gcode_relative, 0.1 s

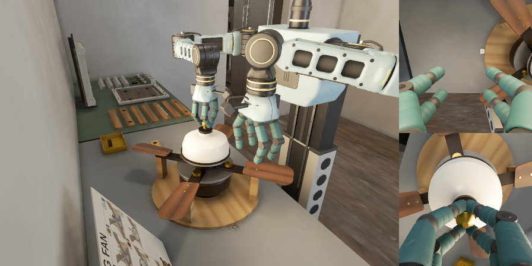R 388 -18 269, 0 0 -100, 86 51 0, 0, tips 19 -4 130, 19 6 130, -19 5 131, -19 -5 130. L 413 281 330, 0 0 -100, -1 -100 0, 54, tips 18 35 131, 19 -36 131, -19 -35 131, -19 35 131. Base. Camera 744 684 631, -38 -80 -46, -90 43 -1

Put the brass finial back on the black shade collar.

T1 G91 G1 X-0.1 Y-0.1 Z-0.3 A-0.4 B0.1 C-11.5 S0.0
T2 G91 G1 X0.0 Y0.0 Z0.0 A0.0 B0.0 C0.0 S54.5
